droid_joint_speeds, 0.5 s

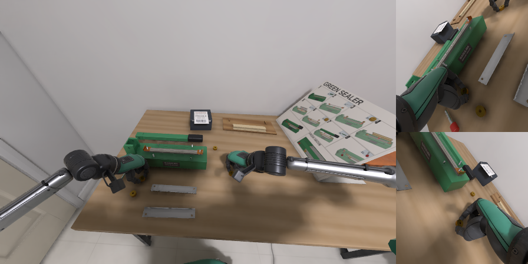R joints 75 79 -94 132 37 -48 55, 417 -213 16, 0 0 -100, 96 29 0, 5, tips 15 32 124, 16 62 126, 6 44 70, -10 40 62, -21 40 56. L joints 32 55 -40 120 54 -60 5, 451 142 16, 0 0 -100, -73 68 0, 5, tips 15 -32 124, 16 -62 125, 6 -43 71, -10 -40 63, -21 -39 57. Torso joints 230. Base. Head -10 33. Camera 149 -15 489, 74 -15 -66, -17 -98 2

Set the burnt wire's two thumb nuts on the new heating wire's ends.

[0.23, -0.36, 0.07, -0.02, 0.09, -0.53, 0.42, 1.00, 0.000, 0.000, 0.000, 0.000, 0.000, 0.000, 0.000, 0.000, -0.006, 0.000, 0.001, -0.008, -0.001, 0.000, -0.005, 0.32, -0.15, 0.03, 0.01, -0.07, -0.38, 0.38, 1.00, 0.000, 0.000, 0.000, 0.000, 0.000, 0.000, 0.000, 0.000, -0.008, 0.000, -0.001, -0.008, -0.001, -0.001, -0.005, 0.002, 0.000, 0.000, 0.000, 0.00, 0.00]
